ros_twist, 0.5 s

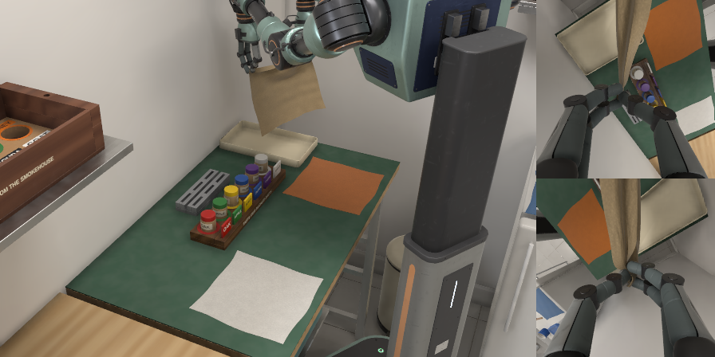R 631 -100 334, -18 2 -98, 98 2 -18, 0, tips 0 -1 144, 12 10 146, -12 13 145. L 630 106 340, -10 -7 -99, -99 -2 10, 0, tips 0 -1 143, 12 -12 145, -12 -11 145. Base. Camera -917 1065 1106, 70 -47 -54, -54 -84 2

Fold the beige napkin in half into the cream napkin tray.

right_twist: {linear: {x: 0.000, y: 0.001, z: 0.001}, angular: {x: 0.00, y: 0.00, z: 0.00}}
right_gripper: {position: 0.000}
right_thumb: {thumb_x: 0.000, thumb_y: 0.000, thumb_z: 0.000}
right_index: {index_x: 0.000, index_y: 0.000, index_z: 0.000}
right_middle: {middle_x: 0.000, middle_y: 0.000, middle_z: 0.000}
left_twist: {linear: {x: -0.001, y: 0.000, z: 0.001}, angular: {x: 0.00, y: 0.00, z: 0.00}}
left_gripper: {position: 0.000}
left_thumb: {thumb_x: 0.000, thumb_y: 0.000, thumb_z: 0.000}
left_index: {index_x: 0.000, index_y: 0.000, index_z: 0.000}
left_middle: {middle_x: 0.000, middle_y: 0.000, middle_z: 0.000}
cmd_vel: {linear: {x: 0.062, y: -0.100}, angular: {z: 0.074}}
